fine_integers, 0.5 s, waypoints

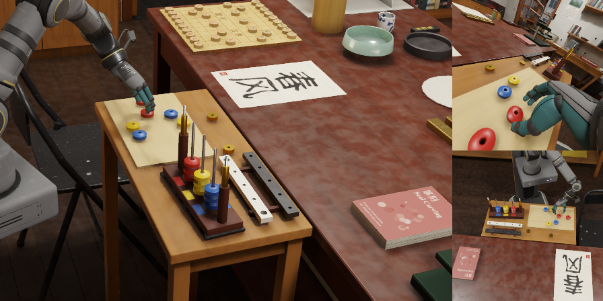R 525 76 47, 32 -4 -95, -13 -99 0, 44, tips 13 11 105, 20 67 106, 6 68 105. Base. Camera -472 -1236 944, 60 60 -53, 74 -67 6
52534,7565,4700,30750,-1984,5125,4385,1271,1107,10467,1966,6732,10562,564,6772,10539,0,0,0

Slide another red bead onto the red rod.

53180,7289,2236,30749,-1986,5119,3263,1271,1707,10467,1966,6232,10562,564,6272,10539,5,20,-1
